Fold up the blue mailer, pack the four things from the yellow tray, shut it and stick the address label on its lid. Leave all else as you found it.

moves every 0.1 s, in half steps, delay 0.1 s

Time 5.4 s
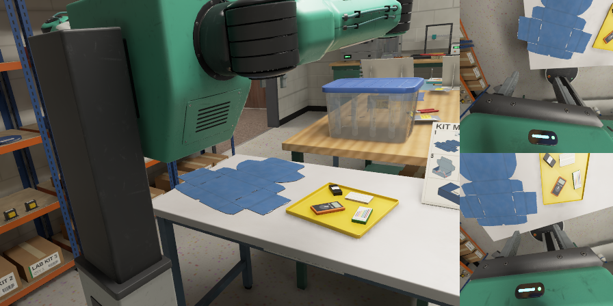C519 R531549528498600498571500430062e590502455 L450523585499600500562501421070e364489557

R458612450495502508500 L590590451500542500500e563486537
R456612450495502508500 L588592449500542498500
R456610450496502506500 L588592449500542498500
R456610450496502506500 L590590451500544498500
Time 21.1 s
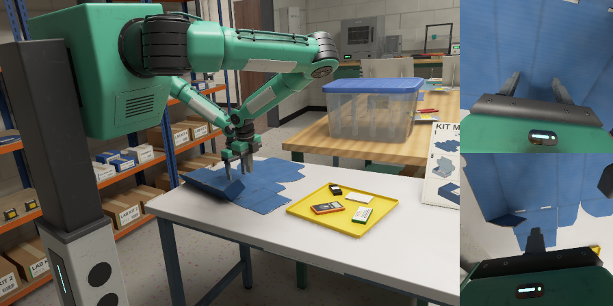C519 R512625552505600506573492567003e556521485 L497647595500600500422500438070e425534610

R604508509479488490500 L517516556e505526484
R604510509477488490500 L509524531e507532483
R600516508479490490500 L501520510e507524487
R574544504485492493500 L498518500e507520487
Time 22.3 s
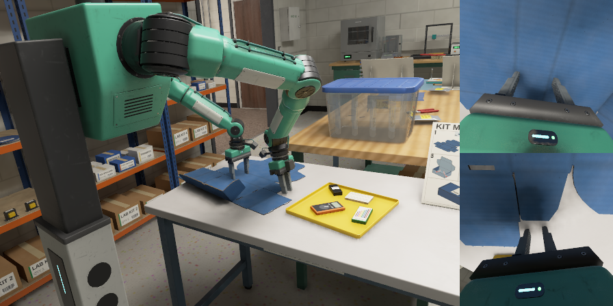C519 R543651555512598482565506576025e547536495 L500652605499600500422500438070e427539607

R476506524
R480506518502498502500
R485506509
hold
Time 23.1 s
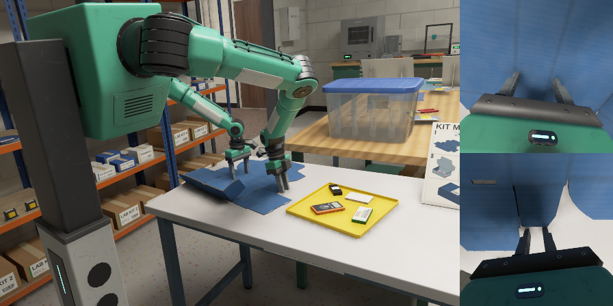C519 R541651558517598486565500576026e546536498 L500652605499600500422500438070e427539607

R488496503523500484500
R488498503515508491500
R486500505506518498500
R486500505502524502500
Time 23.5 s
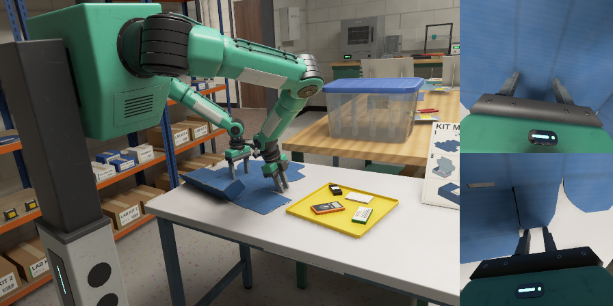C519 R540650558527596496569483570026e548536494 L500652605499600500422500438070e427539607

R485500507502524502500
R488500505505520506500
R490500505509516513500
R490498503511514517500
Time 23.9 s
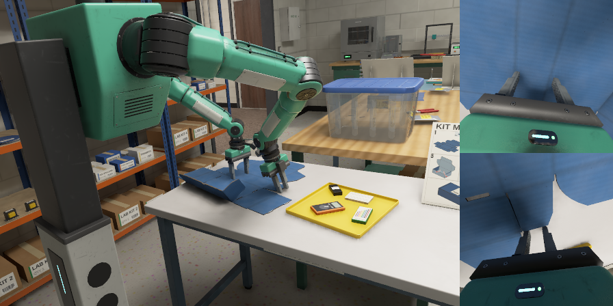C519 R540650558524597494579484560025e548537494 L500652605499600500422500438070e427539607

R490496505509512517500
R492496505506504519500
R491496507506494521500
R491496507506488523500
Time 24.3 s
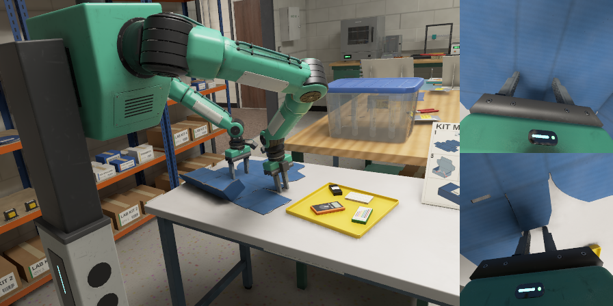C519 R540650558512599497583492555026e550538488 L500652605499600500422500438070e427539607

R491494507504488520500
R491486507503490512500
R491480509502492504500
R489474511502496502500
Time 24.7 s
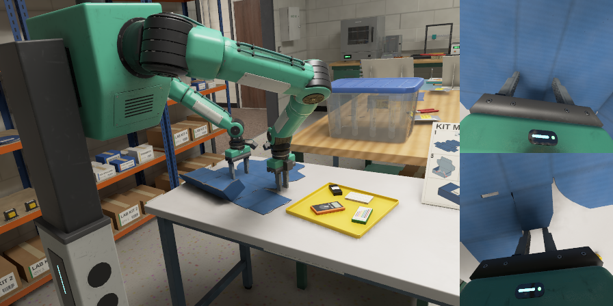C519 R539648559501600499579500562026e552538485 L500652605499600500422500438070e427539607

R487468513e503482508
R482466519
R478466524
R471464534
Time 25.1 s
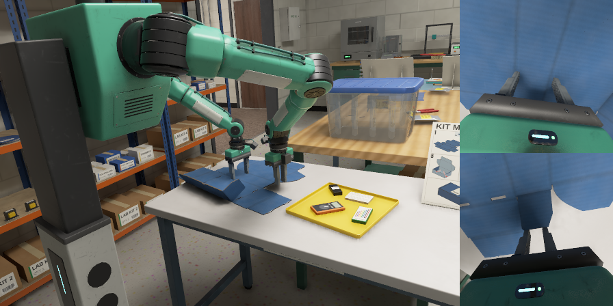C519 R537642561500600499578500562026e553535485 L500652605499600500422500438070e427539607

R464468541
R460480547506500504500
R456492553509500507500e481508531
R458508549511500509500e480516526
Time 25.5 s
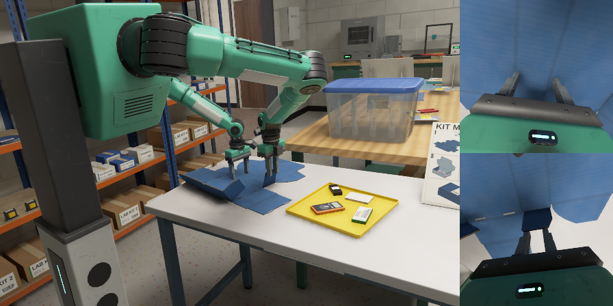C519 R529637571498600503578500563026e550533492 L500652605499600500422500438070e427539607

R462516545511500509500
R469526536511500509500
R473532532511500509500
R480534524509500507500
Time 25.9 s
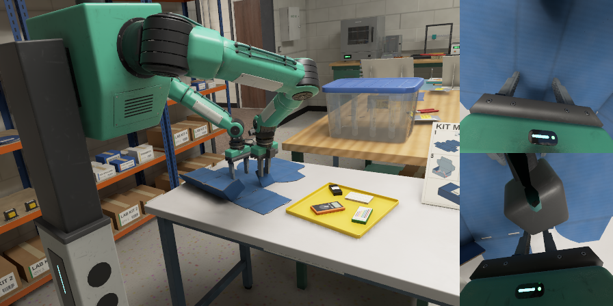C519 R522642579491599511578500563026e546539495 L500652605499600500422500438070e427539607

R484534521
R487530513
R493516507
R502476494498500498500
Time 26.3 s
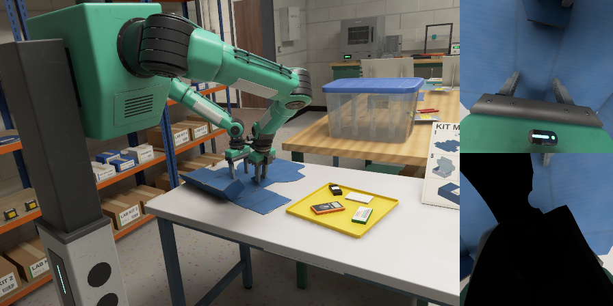C519 R520648582489599513578500563026e543544497 L500652605499600500422500438070e427539607

R511436483496500496500e527452492
R516424479495500494500
R516436481492500495500
R513444483490500495500
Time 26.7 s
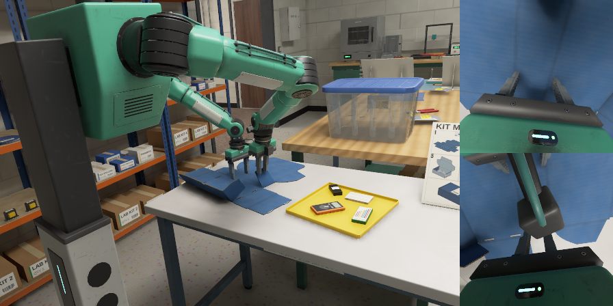C519 R522636579493599510578499563026e547536495 L500652605499600500422500438070e427539607

R513450483492500495500
R507468489
hold
hold
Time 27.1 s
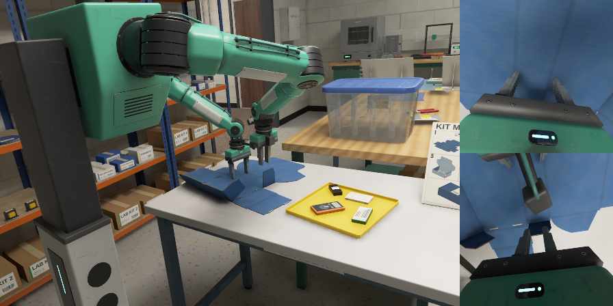C519 R524627577495600506578500563026e550529493 L500652605499600500422500438070e427539607

hold
hold
hold
R506500452494496496500 L489486485
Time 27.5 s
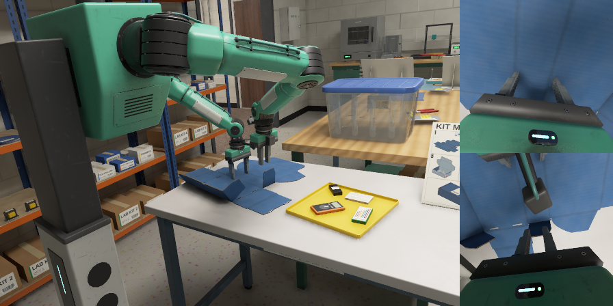C519 R524627577495600506578500563026e550529493 L500652605499600500422500438070e427539607

R514500405489492491500e527478460 L478462472
R516498383487490489500e532470448 L464462451
R514498381487488489500e529476446 L448482429
R514500381485488489500e525482446 L440506425
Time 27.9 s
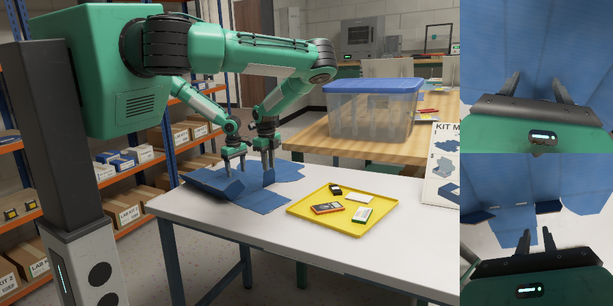C519 R528628555503600497573500568026e557524482 L493647595500600501422500438070e423532612

R516500385485488491500e520482447 L449520438e475526506
R515504387485488491500e518484447 L469526463e478538500
R515510389485490491500e516490449 L487524487
R511534411489492491500e507510468 L500518498
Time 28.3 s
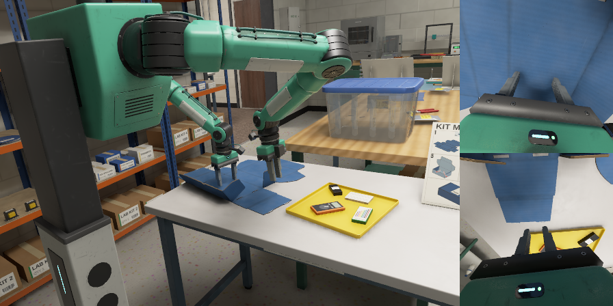C519 R531628533510599489568502574026e561521473 L486651587500600501422501438070e419535613

R509566435493494493500e498544476 L500518498
R505592464494496498500e487576491 L498516500
R501600486
R500576498496500502500
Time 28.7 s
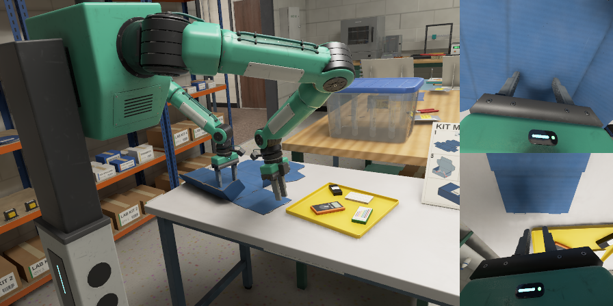C519 R533644522514598484565503576026e561528467 L486652587499600500422500438070e419537612

R498538506496500504500
R493514511496500504500
R487506515
R480506522 L500516498
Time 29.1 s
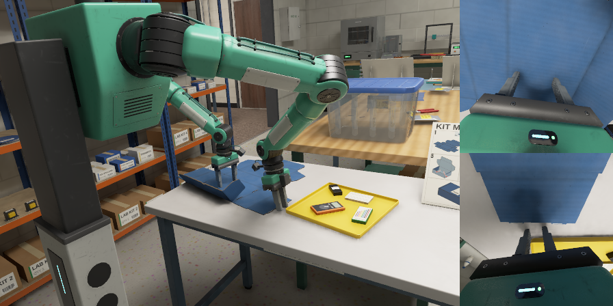C519 R533651522513597480566507575025e558536470 L486652587499600500422500438070e420537612

R476506526
R482506519
R485506513
hold
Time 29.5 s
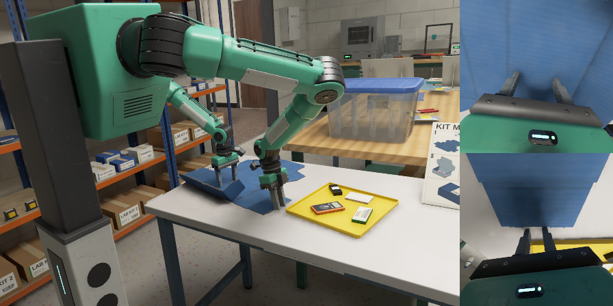C519 R532651524513597480566506575025e557537472 L486652587499600500422500438070e420537612

hold
R487504511512496497500
R487502509521496488500
R489496507525496484500
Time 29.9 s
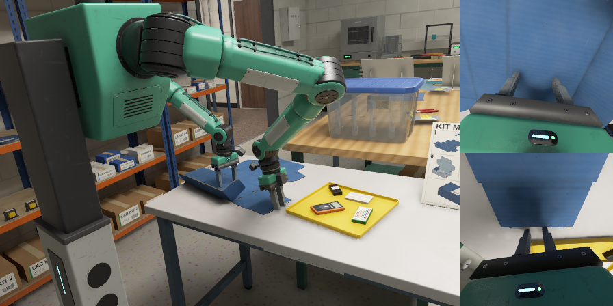C519 R532651524519597486566498575025e557537471 L486652587499600500422500438070e420537612

R489494507525498486500e503500486
R487494509517508491500
R485498509506518498500
R485498509504522502500
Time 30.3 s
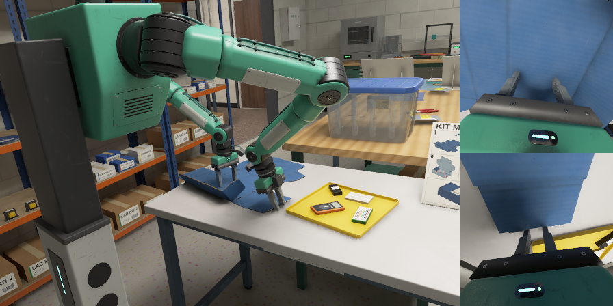C519 R532650524528596494570484569026e558537469 L486652587499600500422500438070e419537612

R485498509504522502500
R487498509505520508500
R487496509509516515500
R487496509511514517500
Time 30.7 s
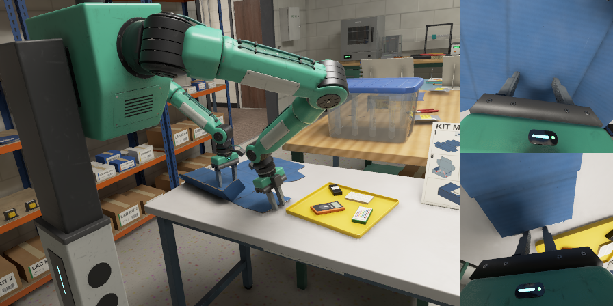C519 R531650524524597492579485559025e557539468 L486652587499600500422500438070e420537612

R489494509511512517500
R489494511508502519500
R489494511506494521500
R489494511506490523500
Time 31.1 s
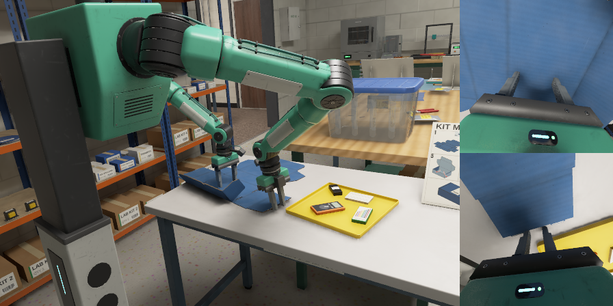C519 R531650524511599496583493556025e559538461 L486652587499600500422500438070e419537612

R489492511506490521500
R489486513505490514500
R489478513503492506500
R487472515
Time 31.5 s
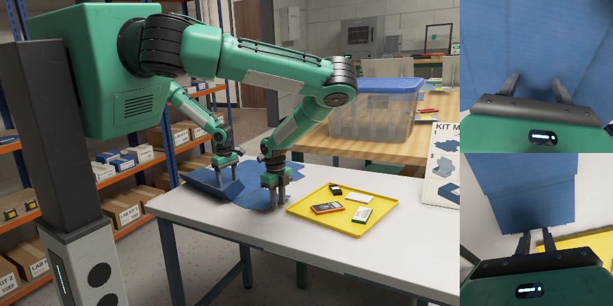C519 R531649525501600498579500561025e560536459 L486652587499600500422500438070e419537612

R482468519e503484510
R480464524e503482514
R478464526e501488516
R480478522e501492510
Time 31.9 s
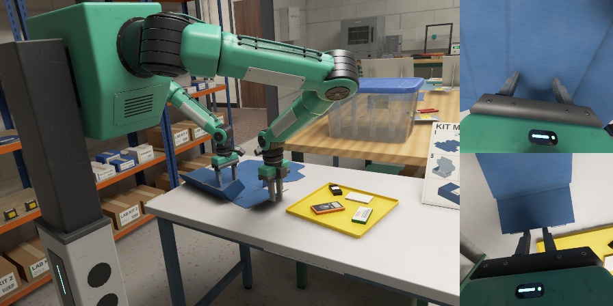C519 R529642527502600498578500562025e561532460 L486652587499600500422500438070e419537612

hold
hold
R494502505502500502500
hold
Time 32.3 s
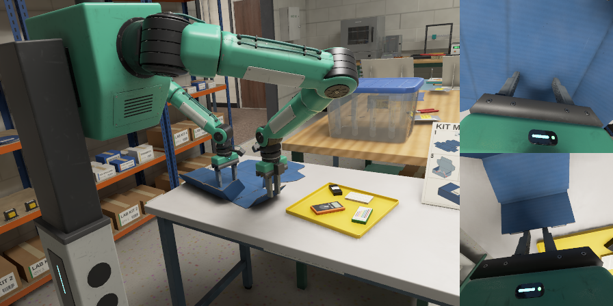C519 R527640528501600499578500562026e561531461 L486652587499600500422500438070e420537612

hold
R480486524513500511500
R462472545524500520500
R451470560528500520500
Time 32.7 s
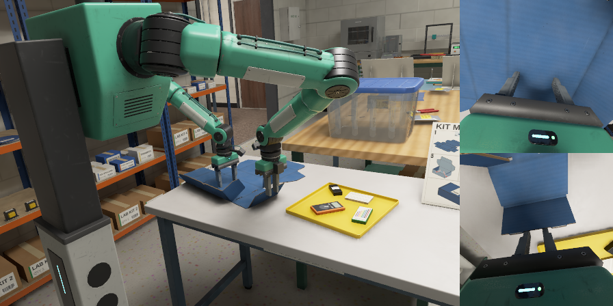C519 R525638531496600505578500562026e561531460 L486652587499600500422500438070e420537612

R448476566525500518500
R446486568515500513500
R448496566507500507500e485516555
R451508560504500502500e481520563
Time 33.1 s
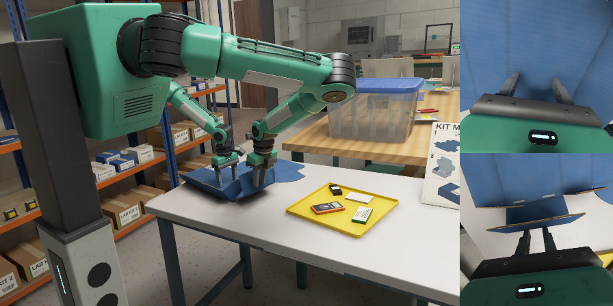C519 R513634546485597519578500562026e560535464 L486652587499600500422500438070e420537612

R458516553e479522558
R464530545e477528554
R475536530
R502524494492500495500
